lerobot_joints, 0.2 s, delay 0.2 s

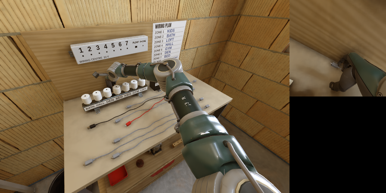R joints 97 28 -117 55 91 -37 42, 779 -174 30, 5 16 -99, 100 -9 4, 43, tips 15 7 124, 15 86 125, 6 44 75, -10 40 66, -21 39 60. Torso joints 648. Base. Head -33 41. Camera 126 -49 498, 63 -41 -66, -54 -84 0
{"j1.pos": 96.9, "j2.pos": 28.5, "j3.pos": -116.6, "j4.pos": 55.3, "j5.pos": 91.2, "j6.pos": -37.0, "j7.pos": 41.7, "grip.pos": 44, "thumb_x.pos": 14.9, "thumb_y.pos": 7.3, "thumb_z.pos": 124.5, "index_x.pos": 14.9, "index_y.pos": 86.0, "index_z.pos": 125.4, "middle_x.pos": 5.8, "middle_y.pos": 44.0, "middle_z.pos": 74.7, "ring_x.pos": -9.9, "ring_y.pos": 40.3, "ring_z.pos": 66.0, "little_x.pos": -21.3, "little_y.pos": 39.4, "little_z.pos": 59.6, "t1.pos": 648.2, "forward.pos": 0.0, "left.pos": 0.0, "turn_left.pos": 0.0, "pan.pos": -32.9, "tilt.pos": 40.7}

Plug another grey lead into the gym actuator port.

{"j1.pos": 95.6, "j2.pos": 27.6, "j3.pos": -116.1, "j4.pos": 53.8, "j5.pos": 91.4, "j6.pos": -36.4, "j7.pos": 40.8, "grip.pos": 44, "thumb_x.pos": 14.9, "thumb_y.pos": 7.4, "thumb_z.pos": 124.5, "index_x.pos": 15.4, "index_y.pos": 86.1, "index_z.pos": 125.4, "middle_x.pos": 5.8, "middle_y.pos": 44.0, "middle_z.pos": 74.8, "ring_x.pos": -9.8, "ring_y.pos": 40.2, "ring_z.pos": 65.9, "little_x.pos": -21.1, "little_y.pos": 39.4, "little_z.pos": 59.6, "t1.pos": 648.2, "forward.pos": 0.1, "left.pos": 0.0, "turn_left.pos": 0.0, "pan.pos": -32.8, "tilt.pos": 40.7}
